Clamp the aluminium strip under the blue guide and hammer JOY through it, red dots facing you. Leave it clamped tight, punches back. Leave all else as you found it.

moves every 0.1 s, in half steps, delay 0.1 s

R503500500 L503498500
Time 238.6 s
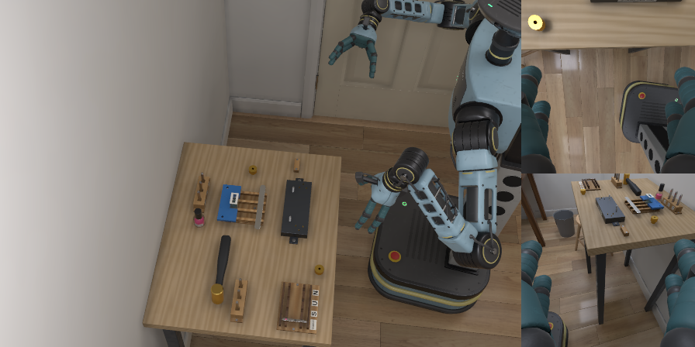C555 R568857594463529412407495537112t519434631i519566631m481566631r481434631e658866659 L566857468467594509515496599112t519566631i519434631m481434631r481566631e633858436

R503496500 L503494500
R503484500e500486500 L503484500e500486500
R501468501e500470500 L501470501e500470500
R501452501e500454500 L501452501e500452500
R501438501e497444500 L503438500e494442497
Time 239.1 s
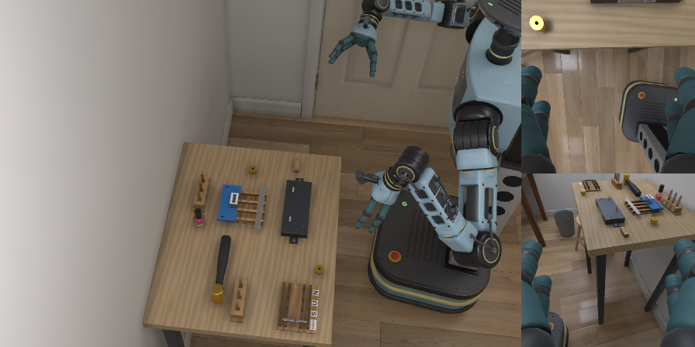C555 R568854594463529412407495537112t519434631i519566631m481566631r481434631e658862659 L566854468468594509515496599112t519566631i519434631m481434631r481566631e632854435

R503432500e496440502 L503432500e493438496
R503436500e497442503 L503436500e494440497
R503442500e499446501 L501442501e496444499
R503446500e500448500 L501446501e499448499
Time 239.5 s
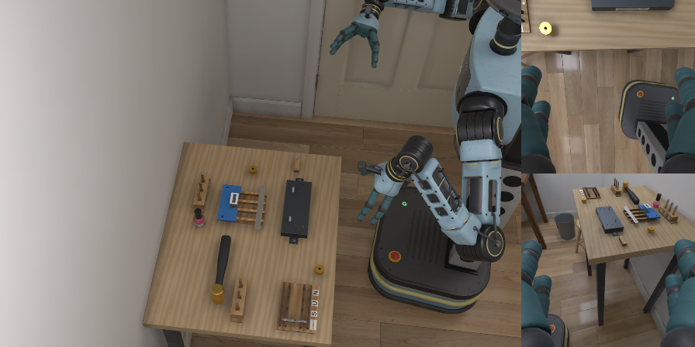C555 R568842594463529412407495537112t519434631i519566631m481566631r481434631e658852659 L566842468467594509515496599112t519566631i519434631m481434631r481566631e631844435

R503448500e500448500 L503446500e500448500
R503448500e500448500 L503448500e501448501
R503448500e500448500 L503448500e501448501
R501448501e500448497 L503450500e501448501
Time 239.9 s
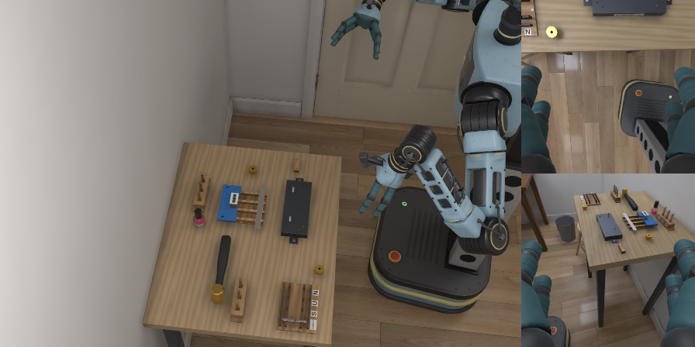C555 R568834594463529412407495537112t519434631i519566631m481566631r481434631e658843659 L566835468467594509515496599112t519566631i519434631m481434631r481566631e631835435

R501448501e499448499 L503446500e501446501
R501452501e501448499 L503450500e504448501
R503460500e504452498 L501460501e509454503
R503476500e504468498 L501476501e509470503
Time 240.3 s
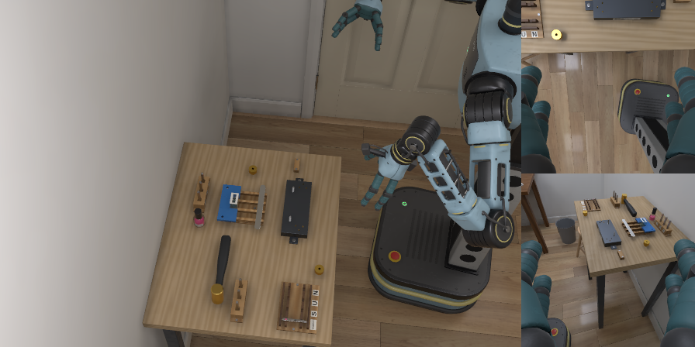C555 R568826594463529412407495537112t519434631i519566631m481566631r481434631e658835659 L566826468468594509515496599112t519566631i519434631m481434631r481566631e632827435

hold
hold
hold
hold
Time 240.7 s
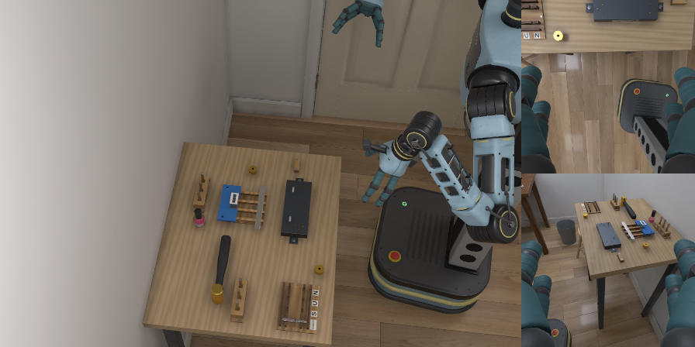C555 R568824594463529412407495537112t519434631i519566631m481566631r481434631e658833659 L566824468468594509515496599112t519566631i519434631m481434631r481566631e633825435

L503498500 B502504501
B505511504
B509521507
B513530509
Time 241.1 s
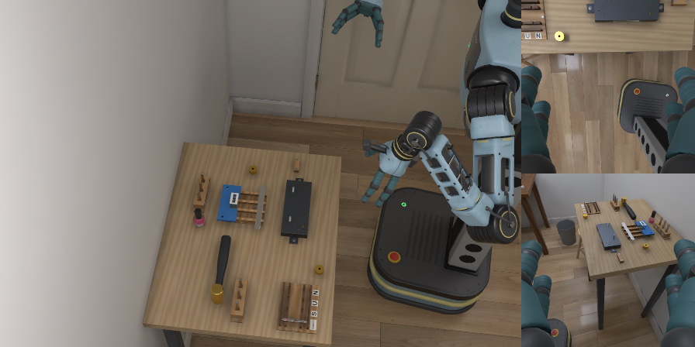C555 R566824592464529411407495537112t519434631i519566631m481566631r481434631e654833655 L566824466467594509515496599112t519566631i519434631m481434631r481566631e631825432

B517539511
B519547514
B522553516
B524558518
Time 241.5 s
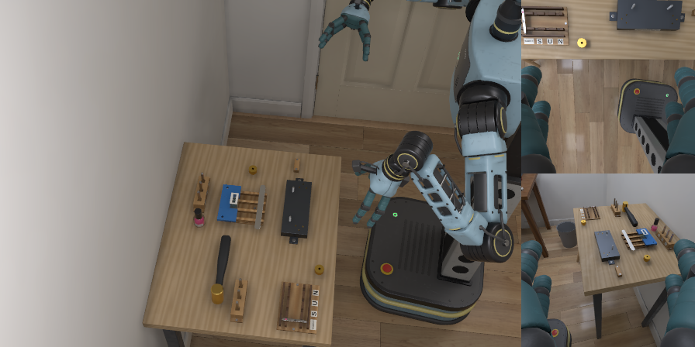C555 R552824574467529410406495533112t519434631i519566631m481566631r481434631e638833639 L557824448467594508511496599112t519566631i519434631m481434631r481566631e623825415

B526562519
B527565520
B528567520
B528567521
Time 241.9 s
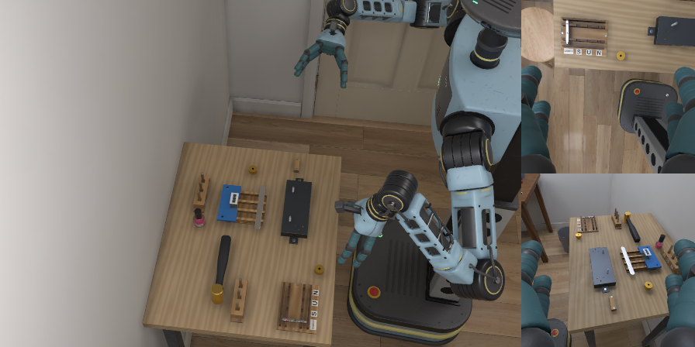C555 R534824545472529409404495528112t519434631i519566631m481566631r481434631e615833615 L545824420467594506506496600112t519566631i519434631m481434631r481566631e612825390

B527566520
B526563519
B524559518
B522554517
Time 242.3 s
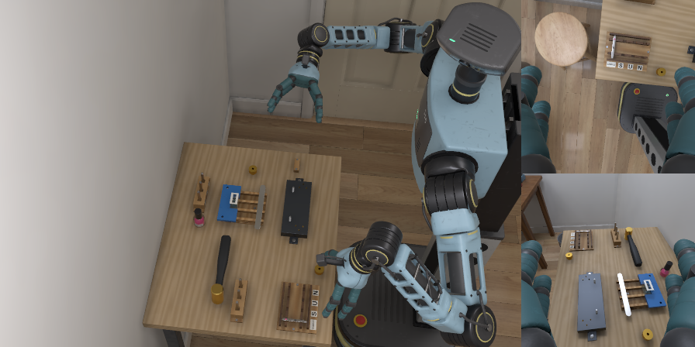C555 R516824514477529407403495523112t519434631i519566631m481566631r481434631e594833590 L534825390467594504500496600112t519566631i519434631m481434631r481566631e604825365

B520547515
B517540512
B514532510
B510523507
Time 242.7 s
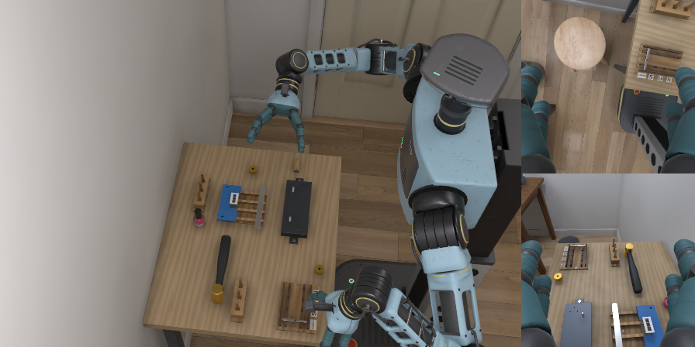C555 R505824492481529406402495519112t519434631i519566631m481566631r481434631e581833572 L528825369466594503496495600112t519566631i519434631m481434631r481566631e599825348

B506514504
B504505502
B510500501
B519499500
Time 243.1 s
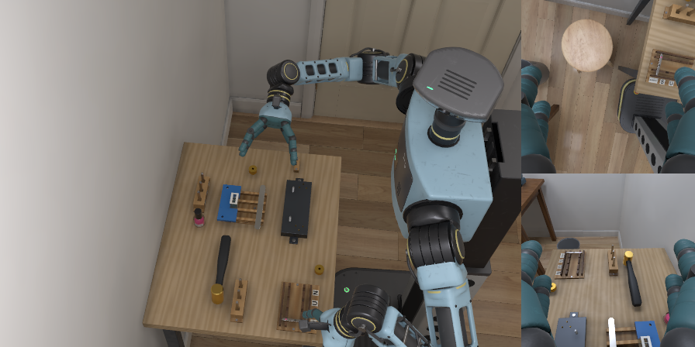C555 R502824486482529406402495517112t519434631i519566631m481566631r481434631e577833569 L526824363466594503495495600112t519566631i519434631m481434631r481566631e597825345

B523499500
B516500500
hold
hold
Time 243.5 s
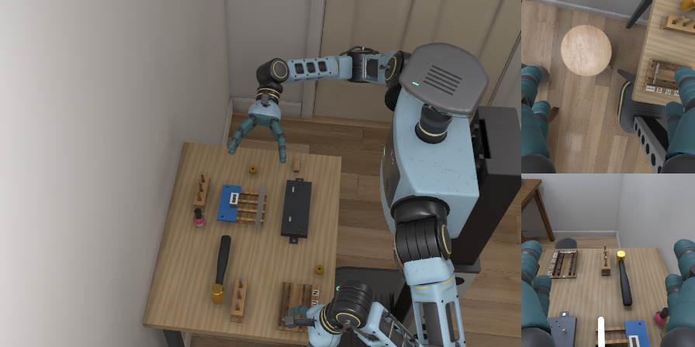C555 R492825488482529406402496517112t519434631i519566631m481566631r481434631e570833570 L517825364467594502495496600112t519566631i519434631m481434631r481566631e590825346

hold
hold
hold
hold
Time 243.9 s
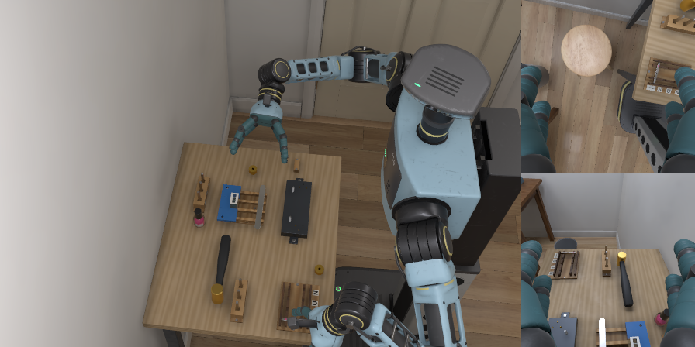C555 R496823487482529406402495517112t519434631i519566631m481566631r481434631e570833569 L520824364466594502495496600112t519566631i519434631m481434631r481566631e591825345

hold
hold
hold
hold
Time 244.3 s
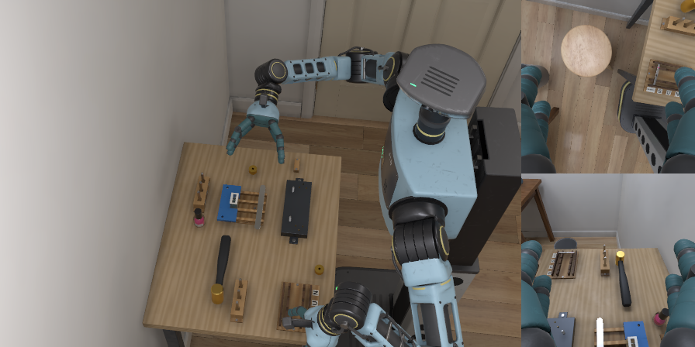C555 R495824487482529406402495517112t519434631i519566631m481566631r481434631e570833570 L519824364466594502495496600112t519566631i519434631m481434631r481566631e591825346

hold
hold
hold
E490504
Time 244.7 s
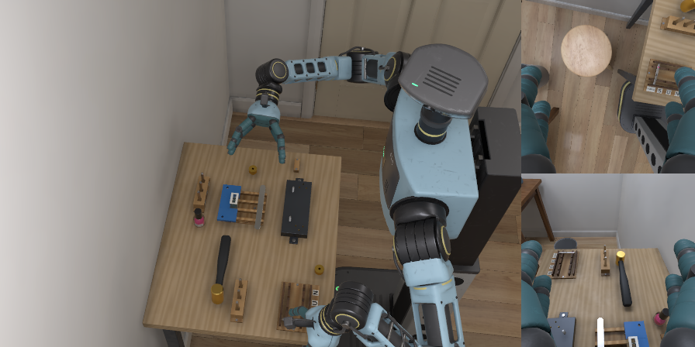C555 R494824487482529406402495517112t519434631i519566631m481566631r481434631e570833569 L519824364466594502495496600112t519566631i519434631m481434631r481566631e590825345

E468512
E435524
E402537
E373548
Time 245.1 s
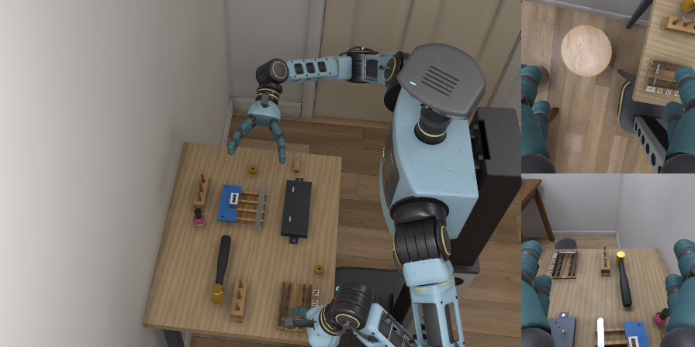C555 R495824487482529406402495517112t519434631i519566631m481566631r481434631e570833570 L519824364466594502495496600112t519566631i519434631m481434631r481566631e591825345

E354555
E345558
E349557
E365551
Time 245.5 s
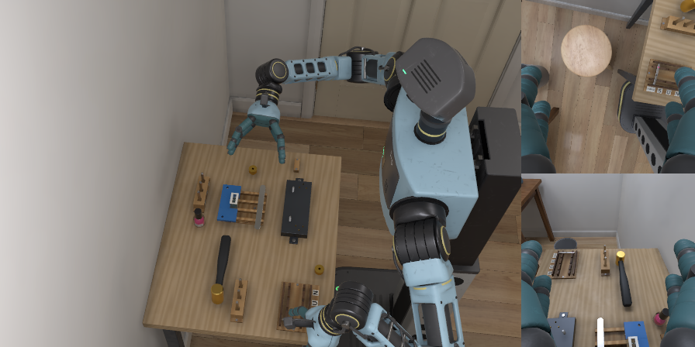C555 R494824487482529406402495517112t519434631i519566631m481566631r481434631e570833570 L519824364466594502495496600112t519566631i519434631m481434631r481566631e591825345

E391542
E426528
hold
hold
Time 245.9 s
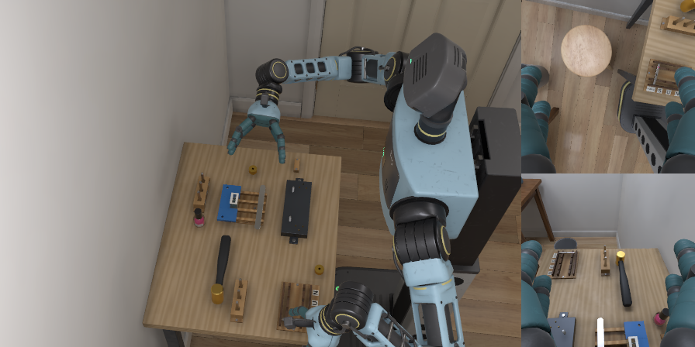C555 R494824487482529406402495517112t519434631i519566631m481566631r481434631e570833570 L519824364466594502495496600112t519566631i519434631m481434631r481566631e591825345

hold
hold
hold
hold
hold
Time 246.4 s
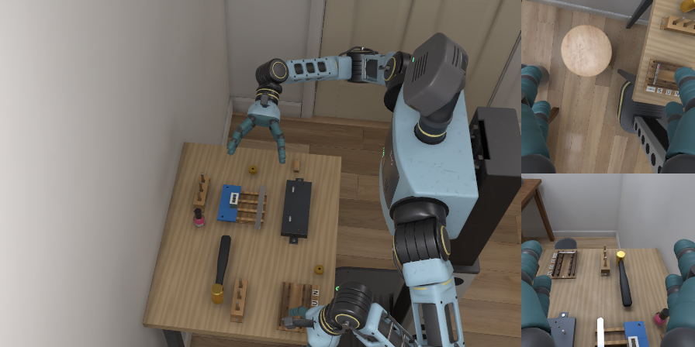C555 R494824487482529406402495517112t519434631i519566631m481566631r481434631e570833570 L519824364466594502495496600112t519566631i519434631m481434631r481566631e591825345

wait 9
R502500501502500499500t500512500i500488500m500488500r500512500 L497510497t500488500i500512500m500512500r500488500e510494499
R501504502504500499500 L488524495e516494500
R499508502508500498500t500511499i500489499m500489499r500511499 L470552496t500489500i500511500m500511500r500489500
R494512502510500497500t500510499i500490499m500490499r500510499 L452574501t500489500i500511500m500511500r500489500
R488520503512498499500t500512500i500489500m500489500r500511500 L438594517t500489497i500511499m500511499r500489499
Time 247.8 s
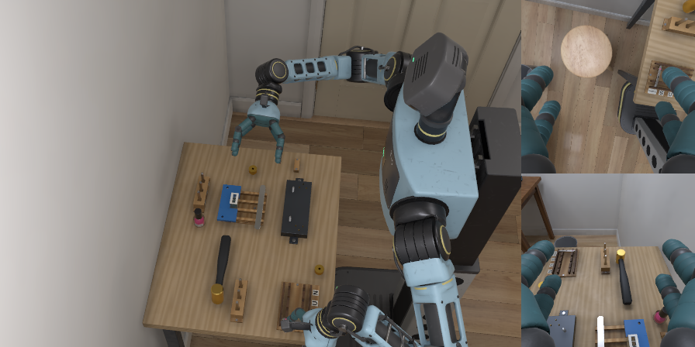C555 R494825488482532407402495517090t519447631i519553631m481553631r481447631e569832570 L516829363467594502495496600091t519553631i519446631m481446631r481554631e593824345

R483528505516498498500t500513500i500488500m500488500r500512500 L431602535t500489493i500511495m500511495r500489495
R479538506520498497500t500513500i500488500m500488500r500512500 L436600561t500485484i500511488m500511488r500489488
R477546508521498494500t500512500i500488500m500488500r500512500 L446596583499502502500t500485484i500516483m500516483r500484483
R475554509521498494500t500512500i500488500m500488500r500512500 L459588600t500488487i500514485m500514485r500486485e445466474
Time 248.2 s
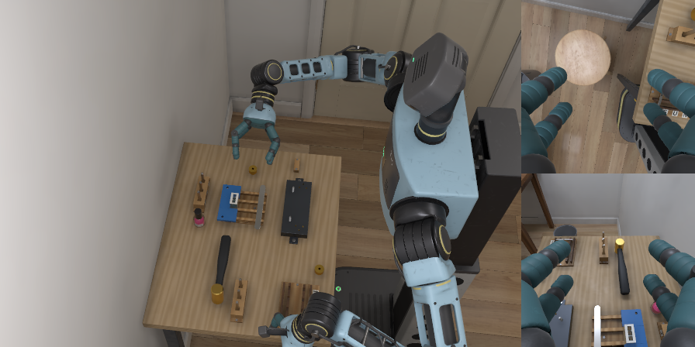C555 R490831488484542411401496516056t519465631i519538631m481538631r481462631e565831569 L503848371467594502495496600052t519532617i519463622m481463622r481537622e588821343

R474558509524498496500t500505500i500488500m500488500r500512500 L471580614501504502500t500491492i500511489m500511489r500489489
R471562508524498496500t500505500i500495500m500495500r500505500 L484572623501506502500t500492496i500509493m500509493r500492493
R471564508524498496500i500495500m500495500r500505500 L496566623500506500500t500491498i500508496m500508496r500492496e409494500
R471566508524500496500t500507499i500491498m500491498r500509498 L508558626498508501500i500509498m500509498r500491498e419548530
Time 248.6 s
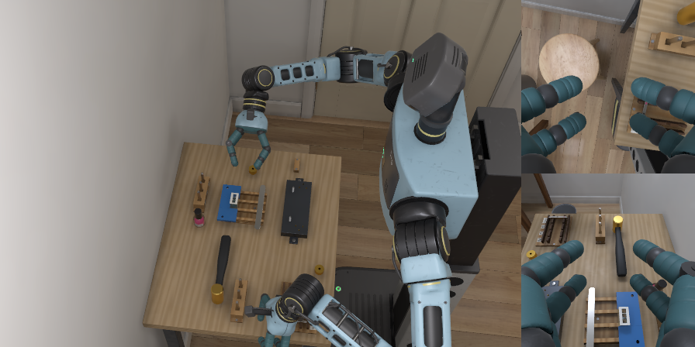C555 R486840489487552416401497514040t519472631i519529631m481529631r481471631e560831567 L499860388467594501497497600030t519522610i519475611m481475611r481525611e575815339

R473564507522500496500t500501500i500498500m500498500r500502500 L515550631498512499500t500495500r500494499
R475564507522500496500 L527538638497518497500t500497500i500506499m500506499r500494499
R477566508519498495500i500502501m500502501r500498501 L536528639495526497500t500498499i500503498m500503498r500497498
R479566506519498495500i500501500m500501500r500499500 L544520637490536494500t500495497i500507496m500507496r500492496e436572584
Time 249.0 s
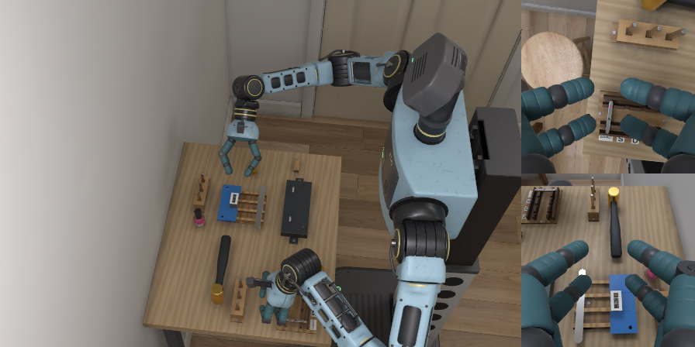C555 R481853491489564424401498513035t519475631i519526631m481526631r481474631e556831564 L503869412469595501505500600015t519515609i519484609m481484609r481517609e564831350

R481564505517498495500 L546514632488548493500t500499500i500501500m500501500r500498500e431558587
R485560504516498498500 L532514626483560490500t500501501e423544591
R486556504516500498500 L516518620482570486500r500502502e422536596
R492546502512500499500 L500518608482574486500e423520589
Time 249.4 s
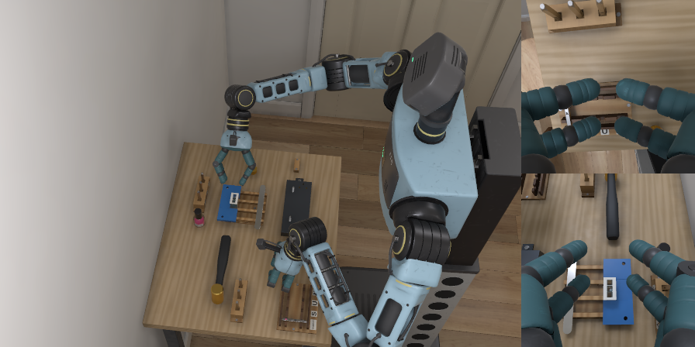C555 R478863492492570429401500511036t519474631i519526631m481526631r481474631e552832560 L508871431473596501531507595013t519514609i519486608m481486608r481514608e552840365

R494538502510500499500 L493516595483578484500
R498528501 L491510579486578485500
R500520500504500499500 L491504567488580485500
R502512499504500499500 L492498556490578486500
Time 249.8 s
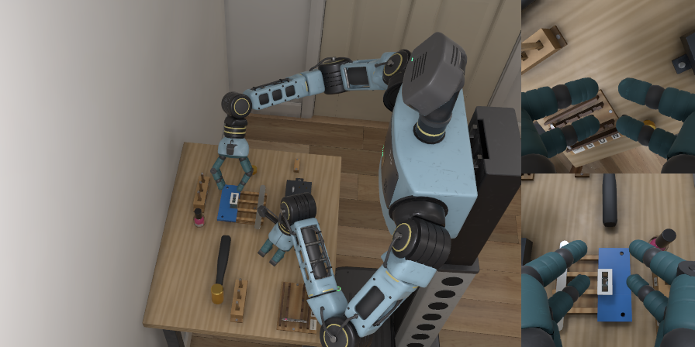C555 R476869492492573433401500511036t519474631i519526631m481526631r481474631e551832559 L507874447482598501569512571014t519515609i519485609m481485609r481515609e541840378

L492496548490578486500
L495492541492580486500
L495488535494580485500e456470529
L497484526496576485500e450458516
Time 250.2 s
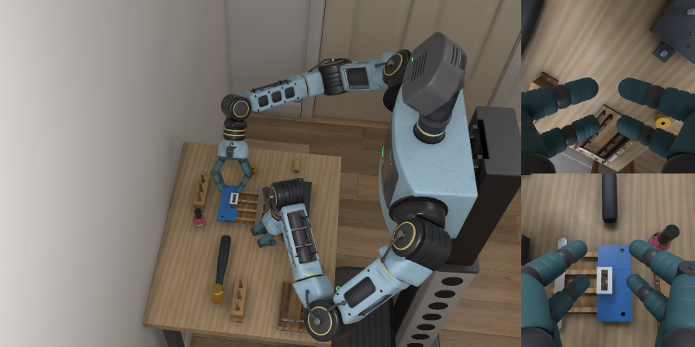C555 R477870492493574434401500511036t519474631i519526631m481526631r481474631e551832559 L506874455491600501594508532014t519515609i519485609m481485609r481515609e533837385

L498482517496568486500e455454508
L498484509497554488500
L501486504500538492500
hold
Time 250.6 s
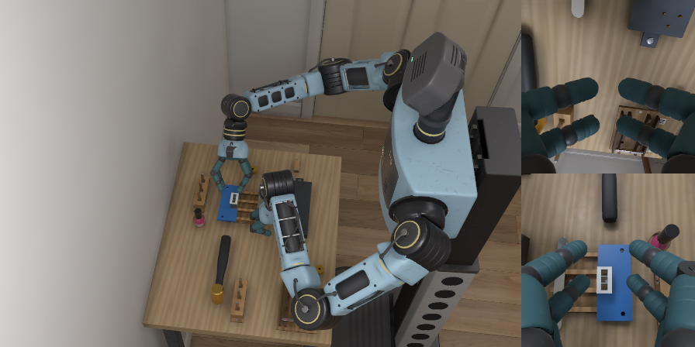C555 R476870492493574434401500511036t519474631i519526631m481526631r481474631e551832559 L505871458499600500600501493014t519515609i519485609m481485609r481515609e527830386

L502496499
L501498498500502500500
hold
hold
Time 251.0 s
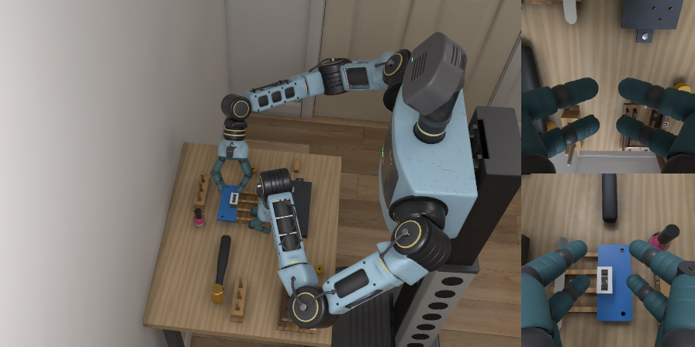C555 R477870492493574434401500511036t519474631i519526631m481526631r481474631e551832559 L506870458500600500599500489014t519515609i519485609m481485609r481515609e527830386

hold
hold
hold
R503498497
L504498499
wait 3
R505510496 L501500498
R507522494
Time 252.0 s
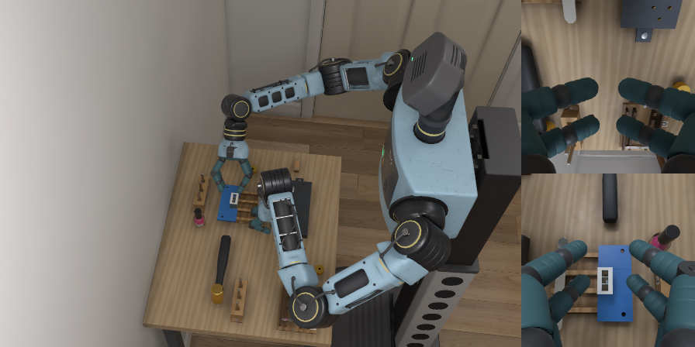C555 R477871492493574434401500511036t519474631i519526631m481526631r481474631e551832559 L506870458500600500599500489014t519515609i519485609m481485609r481515609e527830386

R508542492498502501500
R508554492
R506560492
R505558495
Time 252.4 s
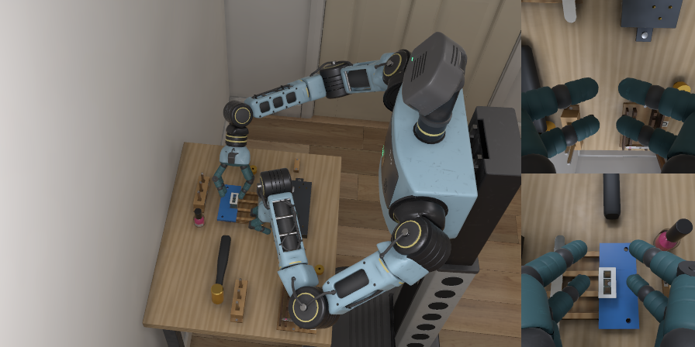C555 R478879491492574433401500512036t519474631i519526631m481526631r481474631e553835557 L506870458500600500599500489014t519515609i519485609m481485609r481515609e527830386

R503548497
R504540499
R504524499
hold
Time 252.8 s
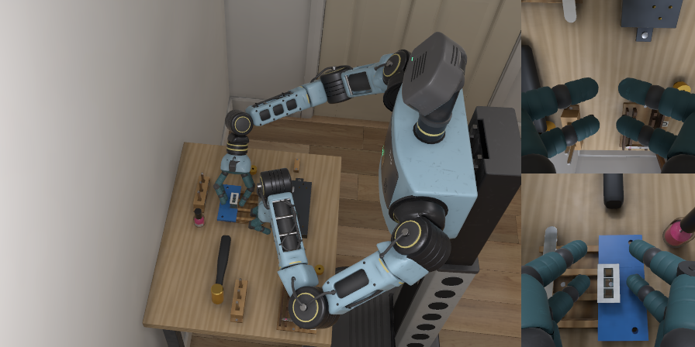C555 R478886491492574433401500512036t519474631i519526631m481526631r481474631e554837555 L506870458500600500599500489014t519515609i519485609m481485609r481515609e527830386

R502502499
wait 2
Rm500493501r500507501
Rm500484496r500516496
Rm500484496r500516496
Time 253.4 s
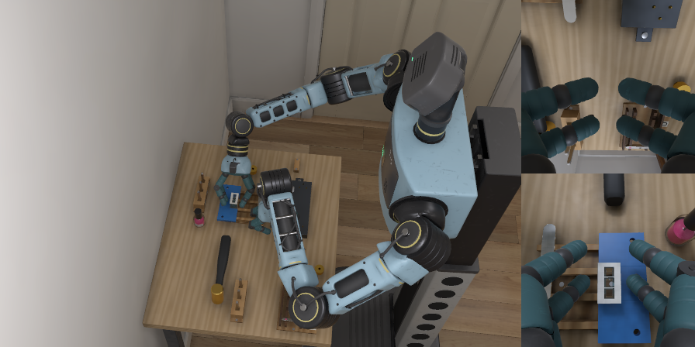C555 R478887491492574433401500512036t519474631i519526631m481523631r481477631e554837555 L506870458500600500599500489014t519515609i519485609m481485609r481515609e527830386

Rm500485495r500515495
Rm500485494r500515494
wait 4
R502486499
R502472499 L502500501
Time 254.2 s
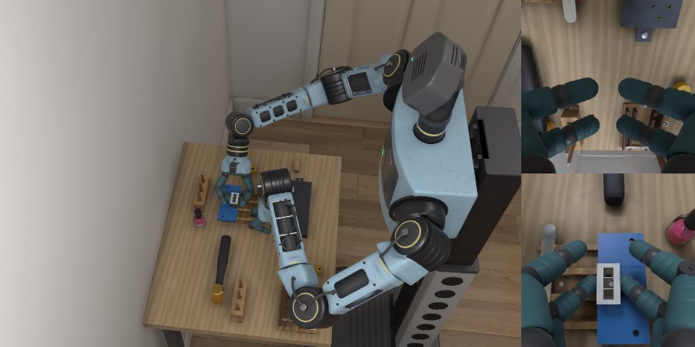C555 R478886491492574433401500512036t519474631i519526631m481517630r481484630e554837555 L506870458500600500599500489014t519515609i519485609m481485609r481515609e527830386

R499444502 L499502511
R496420507 L495508526
R487398522 L488518553
R478392539 L480530580
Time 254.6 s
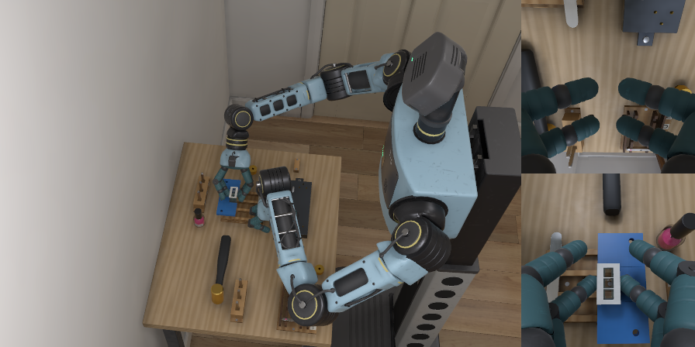C555 R477875492492574433401500512036t519474631i519526631m481517630r481484630e553834558 L505872462500600500599500489014t519515609i519485609m481485609r481515609e526830390

R464406559 L475540604
R457430570 L471548616
R463462562500498500500 L471552614
R473484545 L474554602
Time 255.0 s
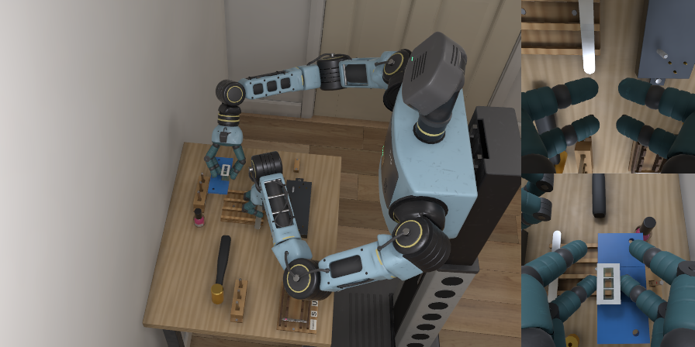C555 R470862502492574433401500512036t519474631i519526631m481517630r481484630e549828560 L500879480501600499599499489014t519515609i519485609m481485609r481515609e524830408

R486496525 L481546576
L490538548
L496522522
hold
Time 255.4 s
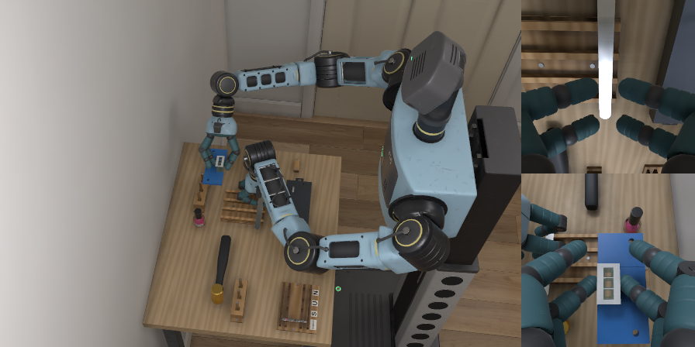C555 R468862506492574433401500511036t519474631i519526631m481517630r481484630e547827560 L497886490501600500599499489014t519515609i519485609m481485609r481515609e526829419

hold
hold
hold
L502510501
L503522503
